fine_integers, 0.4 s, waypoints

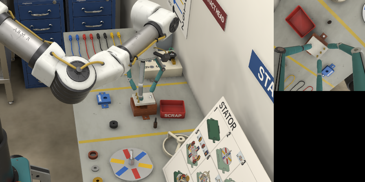R 552 -177 88, 1 0 -100, -100 -10 -1, 53, tips 0 -32 200, 29 17 200, -29 17 200. Base. Camera 165 -1340 1018, 24 76 -60, 96 -27 4
55250,-17685,8830,-23247,21063,-67,5302,0,-3191,19972,2884,1679,19987,-2895,1676,19961,0,0,0

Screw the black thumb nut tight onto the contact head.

47463,-21540,9196,-29814,9861,3,3395,0,-2537,19822,2122,1233,19837,-2197,1280,19811,1,31,2
